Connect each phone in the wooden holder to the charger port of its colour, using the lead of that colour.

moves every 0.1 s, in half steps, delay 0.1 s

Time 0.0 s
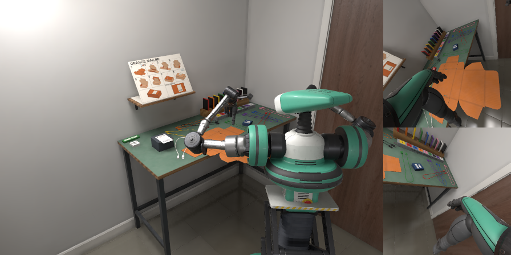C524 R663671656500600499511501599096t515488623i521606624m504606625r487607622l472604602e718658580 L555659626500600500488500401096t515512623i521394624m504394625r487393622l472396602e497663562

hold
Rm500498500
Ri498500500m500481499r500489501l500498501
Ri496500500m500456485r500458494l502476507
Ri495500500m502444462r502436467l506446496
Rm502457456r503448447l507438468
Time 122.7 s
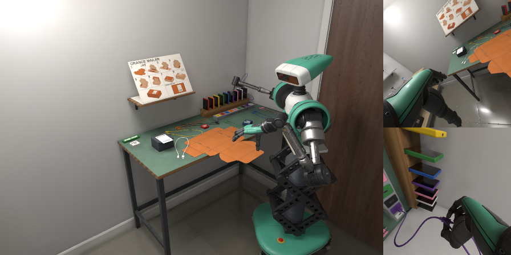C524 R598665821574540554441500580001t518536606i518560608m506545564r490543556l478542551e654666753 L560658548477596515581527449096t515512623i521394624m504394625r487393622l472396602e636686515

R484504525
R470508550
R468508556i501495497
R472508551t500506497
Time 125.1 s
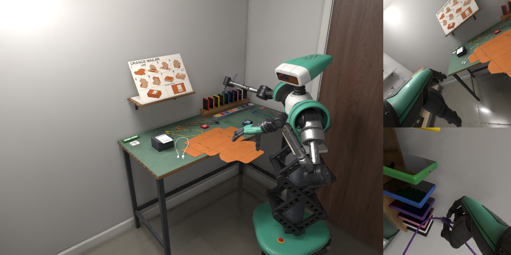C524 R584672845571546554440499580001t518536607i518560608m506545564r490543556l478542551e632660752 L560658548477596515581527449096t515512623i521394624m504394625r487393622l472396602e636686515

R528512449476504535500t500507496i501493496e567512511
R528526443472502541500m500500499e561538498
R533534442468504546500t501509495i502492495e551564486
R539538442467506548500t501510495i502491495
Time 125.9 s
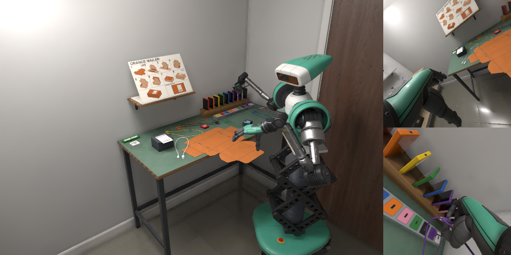C524 R596686820525595520445496583001t518536606i519560608m506545563r490543556l478542551e652685743 L560658548477596515582527449096t515512623i521394624m504394625r487393622l472396602e636686515

R542548441466506549500
R540548440466506549500
R537550440466504549500
R533554442468504546500
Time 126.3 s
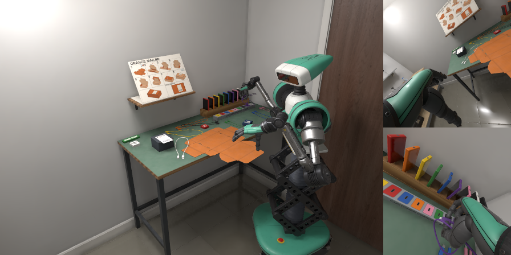C524 R603696807490599497449497586001t518536607i519560608m506545563r490543556l478542551e654699730 L560658548477596515581527449096t515512623i521394624m504394625r487393622l472396602e636686515

R528560443470504543500
R508572449476502532500
R485584456484502521500
R468588466492502511500t501506497i501494497
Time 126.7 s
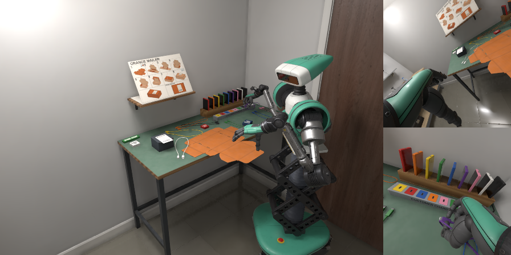C524 R604710795466592482451499587001t518536607i519560608m506545563r490543556l478542551e652709714 L560658548477596515581527449096t515512623i521394624m504394625r487393622l472396602e636686515

R459584472t500504498i500496498
R463568480
R470550483m500500501
R478534489
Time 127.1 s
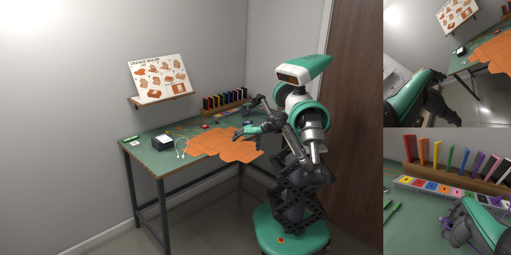C524 R596725790464591480452500587001t518536607i518560608m506545563r490543556l478542551e650712705 L560658548477596515582527449096t515512623i521394624m504394625r487393622l472396602e636686515

R488522493
R494512495
Rt500505497i501494497
Rt501506498i501493497m500500499
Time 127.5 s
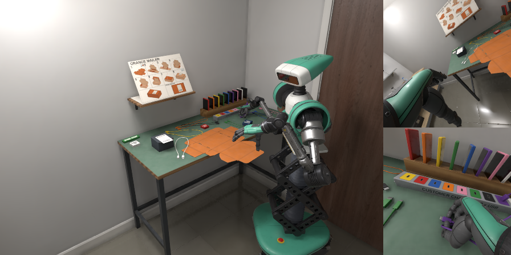C524 R595727789464591481452499588001t517536606i518560608m506545564r490543556l478542551e649713703 L560658548477596515581527449096t515512623i521394624m504394625r487393622l472396602e636686515

R498506499t501507497i501492496
Rt501508497i502491496
R500500500500500500500i502491495
hold
hold
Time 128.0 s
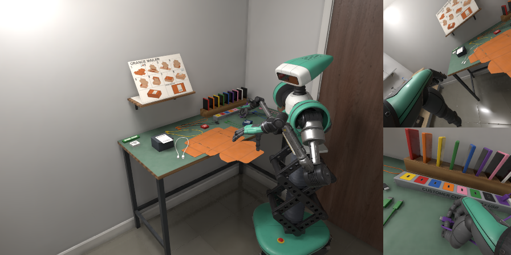C524 R595727790464591481452499588001t517536606i519560608m506545563r490543556l478542551e649713703 L560658548477596515582527449096t515512623i521394624m504394625r487393622l472396602e636686515

hold
R500500500
hold
hold
hold
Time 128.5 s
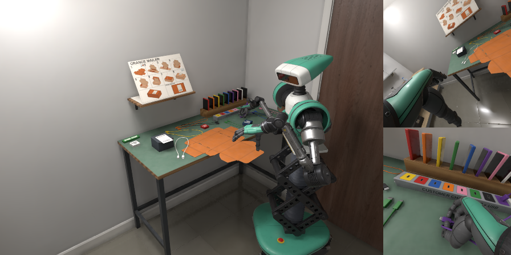C524 R595727790464591481452499588001t517536606i519560608m506545563r490543556l478542551e649713704 L560658548477596515581527449096t515512623i521394624m504394625r487393622l472396602e636686515

Rt501508496
Rt501506497i501493496m500499502r500499501l501499501
Rt501498499i500500498m500499507r500498503l501498504
Rt500492501i499506499m500499507r500498508l500499505
Rt500490502i499507500m500500506r500499505l501498507
Rt500490503i499507501m500500506
Rt500493501i499503501r500500502l501499503
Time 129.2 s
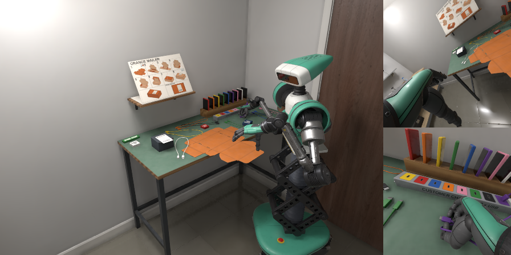C524 R595727790464591481452499588010t517529606i518566607m506544570r490541563l479539557e649713704 L560658548477596515581527449096t515512623i521394624m504394625r487393622l472396602e636686515

Rt500495500r500500502
Rr500500502l500500501
Rr500500502
Ri500499500
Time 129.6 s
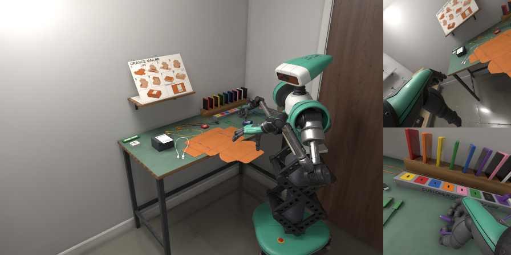C524 R595727790464591481452499588017t517524607i517568608m506544574r490541565l479539559e649713704 L560658548477596515582527449096t515512623i521394624m504394625r487393622l472396602e636686515

R500502500t501500500r500499501
R498502499498500499500t500501500
R500492500
R503478502t500501500
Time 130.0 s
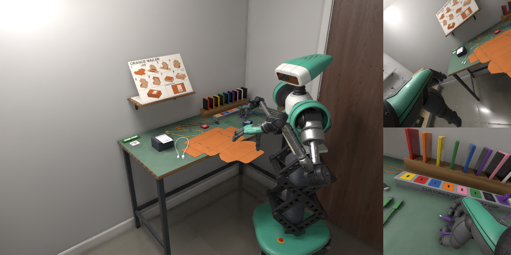C524 R595727789464591480452500588016t517525606i517567608m506544574r490540566l479539560e649712704 L560658548477596515581527449096t515512623i521394624m504394625r487393622l472396602e636686515

R520470510t500501500
R536470519t500502500
R539476522
R532486517498498499500
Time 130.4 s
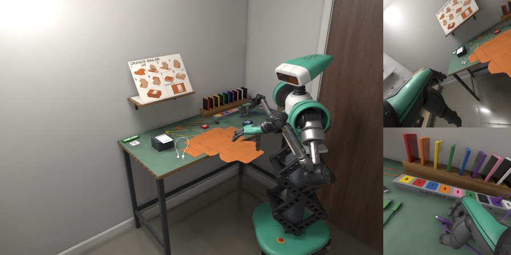C524 R600721792464591480452500588014t517526606i517567608m506544574r490540566l479539560e651711708 L560658548477596515581527449096t515512623i521394624m504394625r487393622l472396602e636686515

R518494509
R506498502
hold
hold
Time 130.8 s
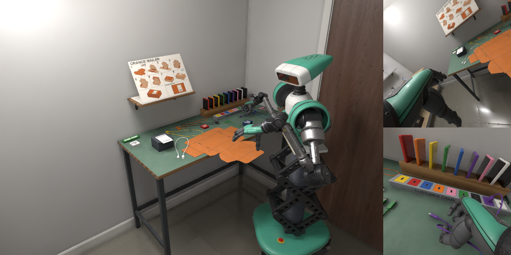C524 R603720794465591479451501587013t517527607i517567608m506544574r490540566l479539560e652711709 L560658548477596515582527449096t515512623i521394624m504394625r487393622l472396602e636686515

R503494500t500498500i500502500
R504488498t499493500i499507500
R504486495t498487502i498513501
R505488494t497484510i498516510
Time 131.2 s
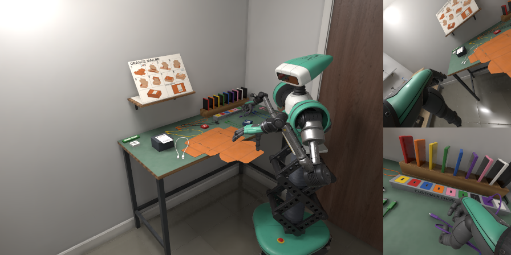C524 R603719793465591479451501587020t517523607i517571608m506544574r490540566l479539560e652711710 L560658548477596515581527449096t515512623i521394624m504394625r487393622l472396602e636686515

R505490494t498485515i499514517
R505490494t501487514i499512514
R505492494t501493508i500506507
R504492495
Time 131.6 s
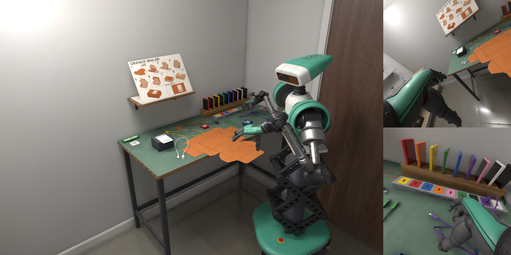C524 R604717792465591479451501587048t515504622i515590625m506544574r490540566l479539560e653711709 L560658548477596515582527449096t515512623i521394624m504394625r487393622l472396602e636686515

R504490495t501498501
R505490494
R505490494t499499500
R504490495
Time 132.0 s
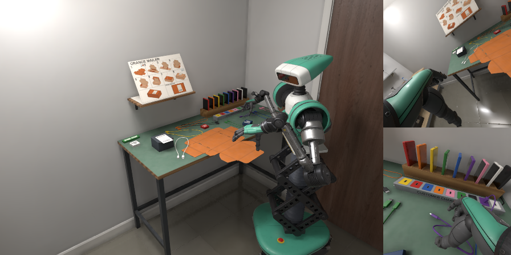C524 R605715791465591479451501587051t517502624i515591626m506544574r490540566l479539560e653711709 L560658548477596515582527449096t515512623i521394624m504394625r487393622l472396602e636686515

R504490495
R505490494
R505490494
R504490495
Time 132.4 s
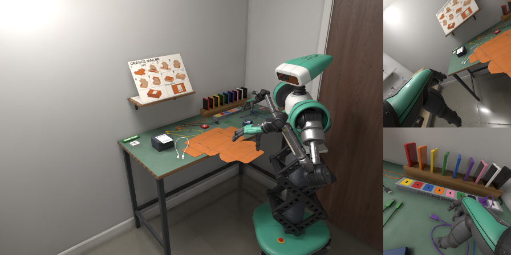C524 R606713790465591479451501587050t515502624i515591626m506544574r490540566l479539560e654711709 L560658548477596515582527449096t515512623i521394624m504394625r487393622l472396602e636686515

R502494497
hold
hold
hold
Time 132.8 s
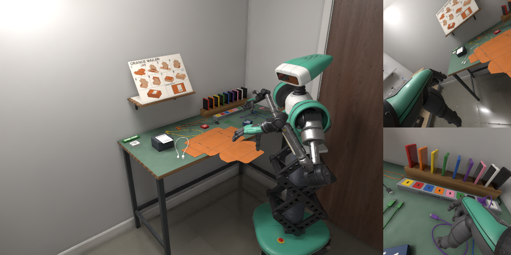C524 R607712789465591479451501587050t515502624i515591626m506544574r490540566l479539560e654711709 L560658548477596515582527449096t515512623i521394624m504394625r487393622l472396602e636686515

R499472502t500504497i500495494
R495446504502502501500t500509491i500490486
R492446507t500513483i501488483
R491472508t501510486i502490488
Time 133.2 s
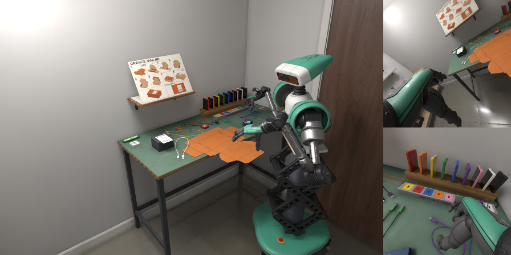C524 R606704790464591480452500588035t516511616i515580613m506544574r490540566l479539560e653709713 L560658548477596515581527449096t515512623i521394624m504394625r487393622l472396602e636686515

R492514511t501510491i502490495
R490550513t501510497i501490499
R489570514t501506498i501494499
R490568513i500496500
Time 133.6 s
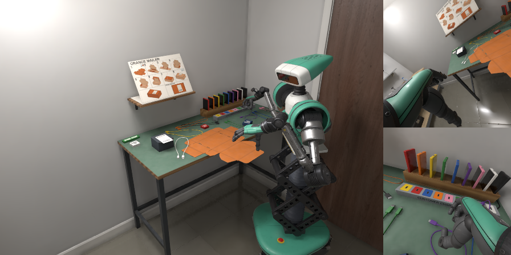C524 R604712792464591480452500588018t517523607i517569608m506544574r490540566l479539560e653710712 L560658548477596515581527449096t515512623i521394624m504394625r487393622l472396602e636686515

R494552508i500498500
R496534505
R498516503t500503501
Rt499500500i500499499
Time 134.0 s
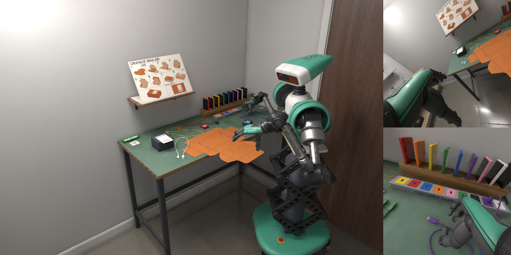C524 R603720794464591480452500588017t517524606i517567608m506544574r490540566l479539560e653711709 L560658548477596515582527449096t515512623i521394624m504394625r487393622l472396602e636686515

Rt500503499i501496498m500500499r500500499l500500499
Rt500501500i500499500m500499500r500501500l501500500
R497500498t500503499i500497499m500500499r500500499l500500499
R481504488501504498500t500501501i499502501m500500501r500500501l500500501
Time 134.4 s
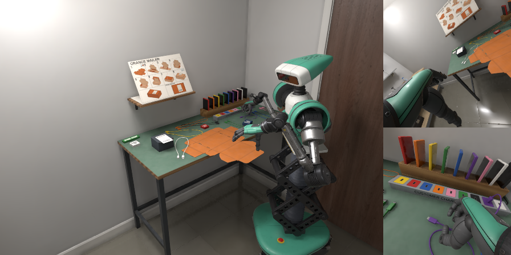C524 R602720794464591480452500588013t517526606i518565607m506543574r490540565l479539559e652711709 L560658548477596515581527449096t515512623i521394624m504394625r487393622l472396602e636686515

R466508479501506498500
R460516477500506500500
R464524481500504500500i500501500l501500500
R481528488
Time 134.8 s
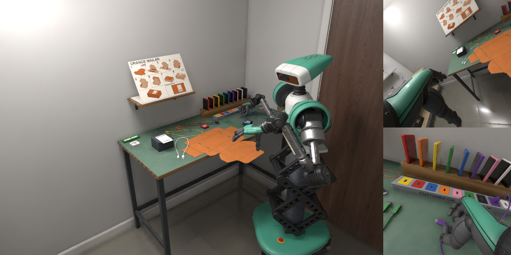C524 R595723789464592482455500589013t517527607i517567608m506544574r490540566l478539560e650712704 L560658548477596515582527449096t515512623i521394624m504394625r487393622l472396602e636686515

R495528496
R500524500
R500516500
hold
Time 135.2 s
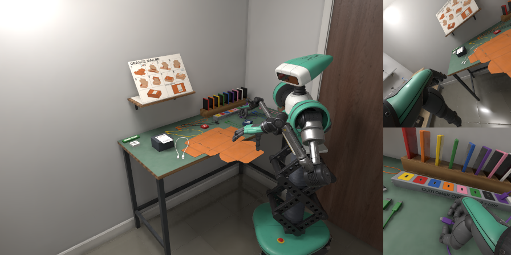C524 R594728789464592482455500590013t517527606i517567608m506544574r490540566l479539560e650713702 L560658548477596515581527449096t515512623i521394624m504394625r487393622l472396602e636686515

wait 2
Rt500502500i500498500
Rm500500499r500500499l500500499
Rt500505499i500495499m500500497r500500497l500500498
Rt500508498i501494498l501500497
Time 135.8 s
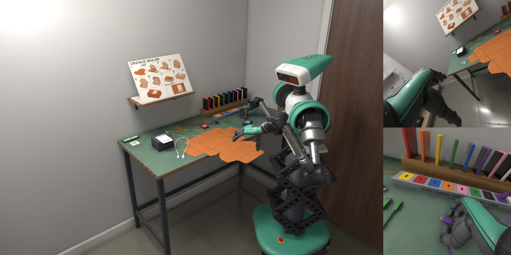C524 R594728789464592482455500590011t518528606i517565607m506544573r490540565l479539559e650713702 L560658548477596515581527449096t515512623i521394624m504394625r487393622l472396602e636686515

Ri501494498m500500497r500500497
Rt501506498m500500497r500500497l501501497
Rt500504499i500497499m500500497r500500497
Ri500497499m500500497r500500497l500500498
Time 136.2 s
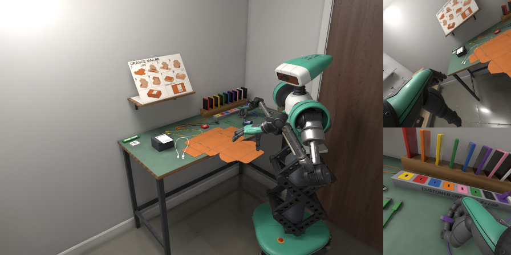C524 R594728789464592482455500590002t518535604i518560606m506544569r490540561l479540556e650713702 L560658548477596515582527449096t515512623i521394624m504394625r487393622l472396602e636686515

R500502500t500501500i500498500m500500497r500500497l500500498
Rt500500501m500500497l500500498
Ri500500501m500500497r500501498l500501498
R500500500t500501500i500498500m500501498
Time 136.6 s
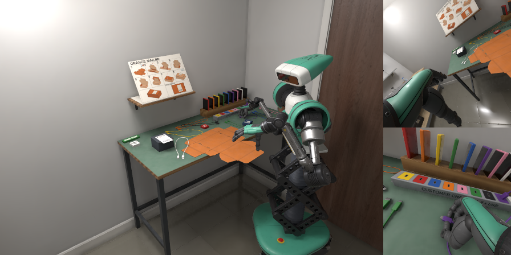C524 R594728789464592482455500590002t518535605i518560606m507544566r490540559l479540553e650713702 L560658548477596515581527449096t515512623i521394624m504394625r487393622l472396602e636686515

R500488500t500503499i501496499m500501498l500501499
R500474500t500505498i501495498r500501499l500501499e491498506
R500456500t500502499i500498499m500501498
R503442500t500503499i500497499m500500499l500501499
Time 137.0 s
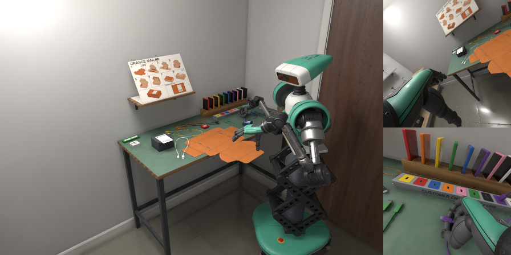C524 R594723789464592482456500590002t518535605i518560607m506545563r490541557l478541552e649712704 L560658548477596515582527449096t515512623i521394624m504394625r487393622l472396602e636686515

R506422495r499501499
R508406489
R508394486502500497500t500504499r499501499
R504392485506498492500i501496498
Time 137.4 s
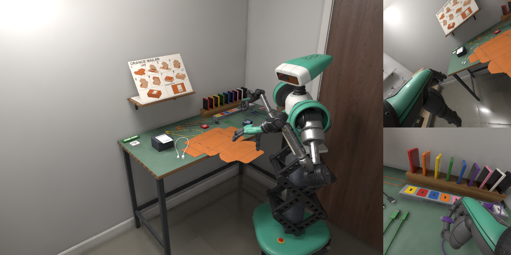C524 R596704787465592483456499590002t518535605i518560607m507545563r490542556l478542551e648710711 L560658548477596515581527449096t515512623i521394624m504394625r487393622l472396602e636686515

R488408489514496481500t500506498i501495498
R471428496523494470500i501494497
R457446500528492459500t501507497i501493497
R450456503532490454500t501506497r500501499
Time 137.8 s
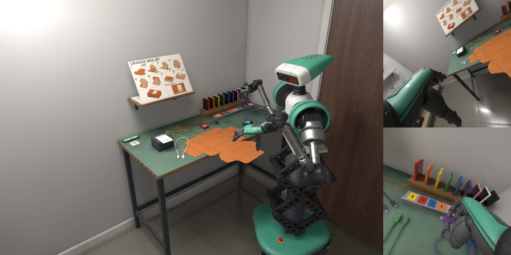C524 R591688786485599497452496587002t517535605i518560607m507545563r490542556l478542551e648703724 L560658548477596515581527449096t515512623i521394624m504394625r487393622l472396602e636686515

R448462503535488454500t501503499i501496499
R448462503535488454500t500503499r500501500
R448464503535490454500i501497498
R446464502535490454500
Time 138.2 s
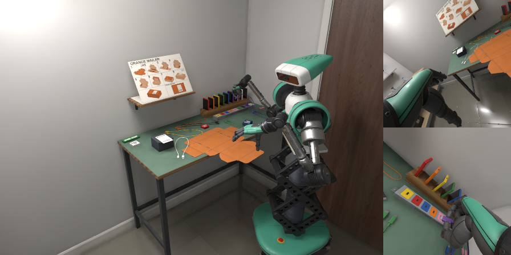C524 R581681788519596522443493582002t518535606i519559608m507545563r490543556l478542551e647691738 L560658548477596515582527449096t515512623i521394624m504394625r487393622l472396602e636686515

R446466502535488454500
R448466503535488454500
R449468504535488454500t500505498i500495498
R450468503535488454500t501506497
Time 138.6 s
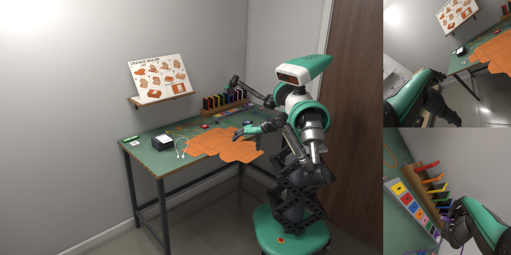C524 R571673790547575547434494575002t518535606i519559607m507545563r490543556l478542551e641674749 L560658548477596515582527449096t515512623i521394624m504394625r487393622l472396602e636686515

R453472502534490455500i501494497
R456474505531490458500t501507496i501493496
R466480502524490468500t501508496i502492496
R477488500516494479500
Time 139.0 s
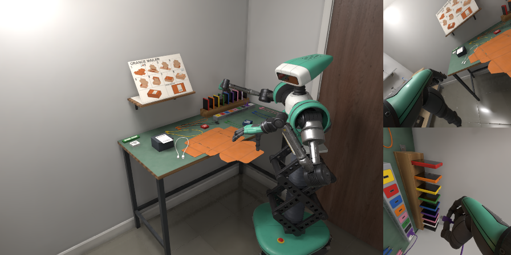C524 R563666791562546564428499570002t518535606i518559607m507545563r490543556l478542551e631666750 L560658548477596515582527449096t515512623i521394624m504394625r487393622l472396602e636686515

R488494499507496490500i501493497r500500499
Rt500504498i500496498
Rt500503499
hold
